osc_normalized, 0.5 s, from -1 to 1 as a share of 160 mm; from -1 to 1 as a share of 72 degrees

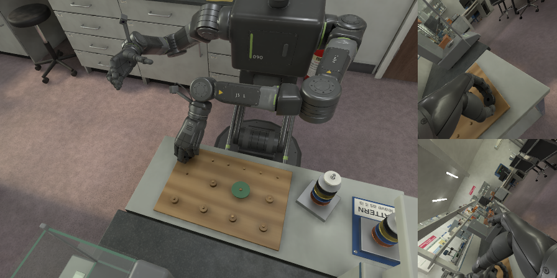R 378 -381 1044, 54 83 15, 83 -55 2, 96, tips 15 -12 123, 21 106 124, 4 106 125, -13 107 122, -28 104 102. L 485 -194 825, 0 0 -100, -97 25 0, 25, tips 15 -27 124, 24 -67 125, 7 -68 125, -10 -40 58, -21 -40 53. Base. Camera 925 40 1513, -58 -21 -78, -28 96 -5

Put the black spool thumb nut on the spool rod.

[0.000, 0.000, 0.000, 0.000, 0.000, 0.000, -1.00, 0.000, 0.000, 0.000, 0.000, 0.000, 0.000, 0.000, 0.000, 0.000, 0.000, 0.000, 0.000, 0.000, 0.000, 0.000, 0.016, 0.130, 0.205, 0.001, 0.001, 0.014, 0.79, 0.000, 0.000, 0.000, 0.000, 0.000, 0.000, 0.000, 0.000, 0.000, -0.006, -0.005, -0.002, 0.000, 0.000, 0.000, 0.000, 0.000, 0.000]
